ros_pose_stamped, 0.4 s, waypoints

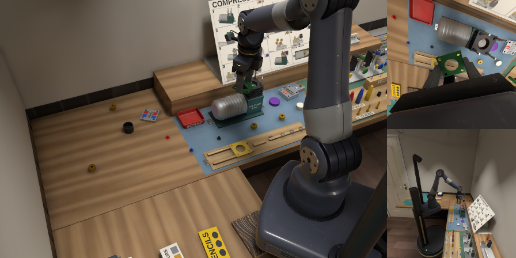R 376 -265 195, 1 0 -100, -10 -99 0, 57. Base. Camera 79 685 964, 32 -63 -71, -89 -46 1
pose: {position: {x: 0.3756, y: -0.2646, z: 0.1948}, orientation: {x: -0.999, y: 0.050, z: -0.004, w: 0.002}}
gripper: {position: 0.0569}
base: {forward: 0.0000, left: 0.0000, turn_left: 0.000}

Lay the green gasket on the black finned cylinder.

pose: {position: {x: 0.3764, y: -0.3472, z: 0.2164}, orientation: {x: -0.957, y: 0.289, z: -0.003, w: -0.001}}
gripper: {position: 0.0485}
base: {forward: -0.0009, left: -0.0005, turn_left: 0.000}
